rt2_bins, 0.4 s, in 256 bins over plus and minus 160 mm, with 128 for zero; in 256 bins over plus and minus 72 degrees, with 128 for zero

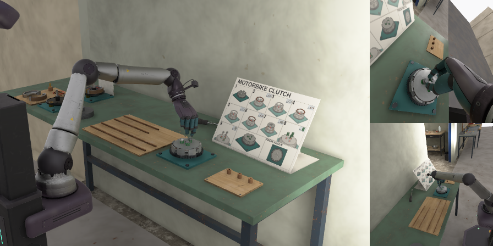R 593 -128 93, 0 0 -100, -18 -98 0, 5, tips 14 31 125, 18 58 125, 6 45 63, -10 43 56, -22 41 51. Base. Camera -635 -1314 787, 66 66 -36, 70 -71 0

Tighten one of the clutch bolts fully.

0 128 128 133 127 128 171 244 129 129 127 126 128 128 128 126 134 128 126 133 128 127 133 128 128 128
